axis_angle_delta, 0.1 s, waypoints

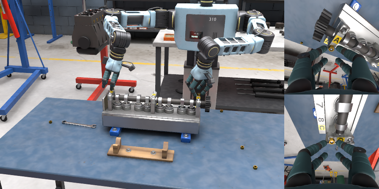R 511 -410 992, 1 -29 -96, 100 5 0, 21, tips 18 -19 131, 19 18 131, -19 18 131, -19 -18 131. L 493 -17 985, -26 -15 -95, 49 -87 0, 21, tips 19 18 131, 19 -18 131, -19 -18 131, -19 18 131. Base. Camera 1728 -16 1516, -89 -18 -41, -19 98 -1

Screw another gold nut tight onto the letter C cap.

right position: 1.2 0.7 0.0; rotation: 0.00 0.00 1.00 49.9; gripper: 2.0; thumb: 0.0 0.0 0.0; index: 0.0 -0.1 0.0; middle: 0.0 0.0 0.0; ring: 0.0 0.0 0.0
left position: -0.1 0.1 0.1; rotation: 0.17 -0.54 -0.83 0.1; gripper: 2.0; thumb: 0.0 0.0 0.0; index: 0.0 0.0 0.0; middle: 0.0 0.0 0.0; ring: 0.0 0.0 0.0
base: 0.0 0.0 0.0
